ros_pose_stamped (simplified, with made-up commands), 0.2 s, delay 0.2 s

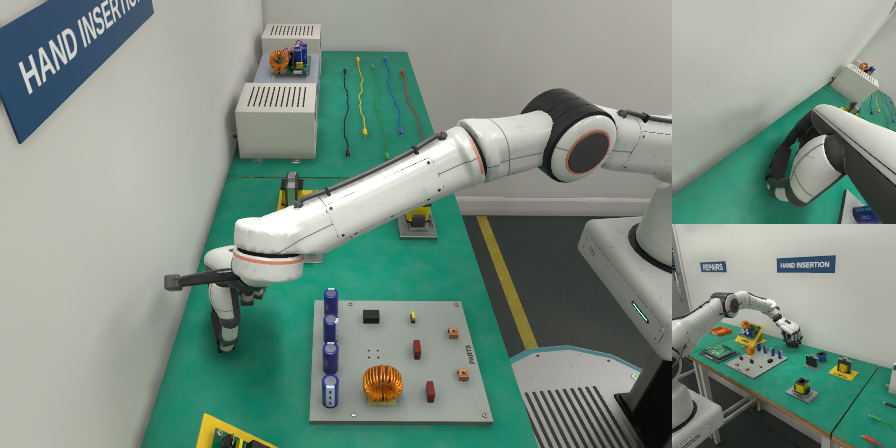R 882 41 32, 16 4 -99, 23 -97 0, 37, tips 21 26 176, 22 106 178, 9 62 100, -14 57 89, -30 56 80. Camera 766 660 690, -9 -80 -60, -99 11 1
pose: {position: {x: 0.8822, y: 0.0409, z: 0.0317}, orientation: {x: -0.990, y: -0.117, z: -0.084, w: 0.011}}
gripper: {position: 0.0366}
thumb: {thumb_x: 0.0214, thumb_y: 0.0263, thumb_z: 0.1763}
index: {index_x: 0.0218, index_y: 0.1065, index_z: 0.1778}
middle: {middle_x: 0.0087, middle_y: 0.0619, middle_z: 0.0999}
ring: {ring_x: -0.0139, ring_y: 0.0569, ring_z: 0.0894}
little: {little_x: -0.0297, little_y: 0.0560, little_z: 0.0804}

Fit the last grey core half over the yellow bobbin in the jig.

pose: {position: {x: 0.8806, y: 0.0395, z: 0.0474}, orientation: {x: -0.990, y: -0.116, z: -0.083, w: 0.011}}
gripper: {position: 0.0217}
thumb: {thumb_x: 0.0234, thumb_y: 0.0517, thumb_z: 0.1713}
index: {index_x: 0.0244, index_y: 0.0810, index_z: 0.1727}
middle: {middle_x: 0.0087, middle_y: 0.0620, middle_z: 0.0930}
ring: {ring_x: -0.0138, ring_y: 0.0580, ring_z: 0.0827}
little: {little_x: -0.0296, little_y: 0.0575, little_z: 0.0750}
